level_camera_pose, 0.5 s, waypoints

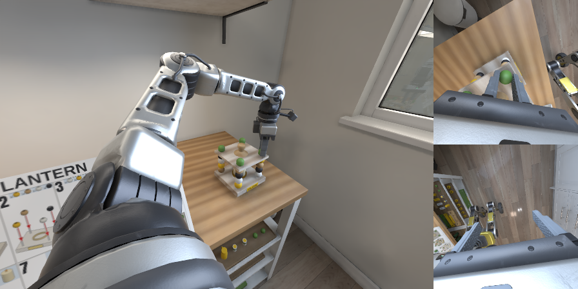R 399 20 -276, 0 100 0, 47 0 -88, 110. L 173 313 503, 1 100 0, -16 0 -99, 26. Base. Head 62 30. Camera 466, 0 50 87, 100 0 0
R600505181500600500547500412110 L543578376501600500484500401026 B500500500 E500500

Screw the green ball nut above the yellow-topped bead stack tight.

L543578376500600500403500477012 E499500
